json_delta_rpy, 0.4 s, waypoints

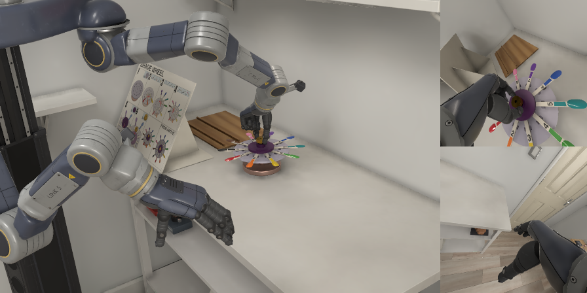R 568 -69 1009, 1 13 -99, 77 63 9, 96, tips 15 -12 123, 21 106 124, 4 106 125, -13 107 122, -28 104 102. L 300 559 901, 0 0 -100, 89 -46 0, 14, tips 18 -26 124, 15 -68 126, 7 -44 70, -10 -42 62, -22 -41 56. Base. Camera 1067 -600 1496, -57 71 -41, 80 60 -7

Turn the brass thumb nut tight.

{"right": {"position": {"x": 0.1, "y": 0.0, "z": -0.1}, "rotation": {"roll": 0.1, "pitch": 0.0, "yaw": 0.0}}, "left": {"position": {"x": 0.1, "y": 0.1, "z": 0.1}, "grip": 0.00, "thumb": {"thumb_x": -5.5, "thumb_y": -12.6, "thumb_z": -1.8}, "index": {"index_x": 4.1, "index_y": 12.9, "index_z": -2.6}, "middle": {"middle_x": 0.0, "middle_y": 0.0, "middle_z": 0.1}, "ring": {"ring_x": 0.0, "ring_y": 0.0, "ring_z": -0.3}, "little": {"little_x": 0.3, "little_y": 0.0, "little_z": 0.0}}}
